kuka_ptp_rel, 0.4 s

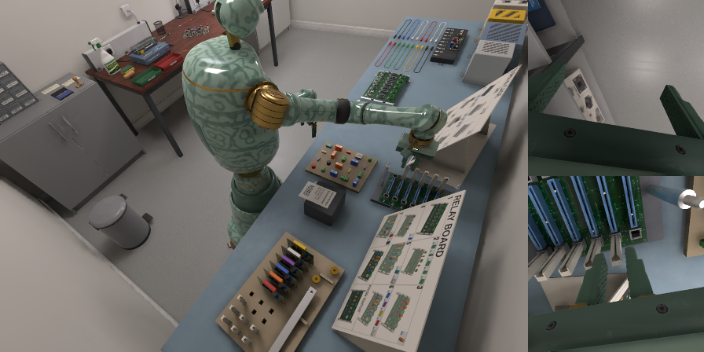R joints 68 -7 64 90 68 140 25, 460 -481 928, 0 1 -100, -52 86 1, 22. L joints 14 -3 -22 91 43 -122 65, 398 105 706, 0 0 -100, 0 100 0, 110. Torso joints 326. Base. Camera -166 -869 1697, 16 62 -77, 89 -42 -15

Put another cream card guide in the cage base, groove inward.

R: PTP_REL {A1 8.56, A2 -2.44, A3 7.81, A4 12.77, A5 -11.07, A6 -2.77, A7 -22.11}
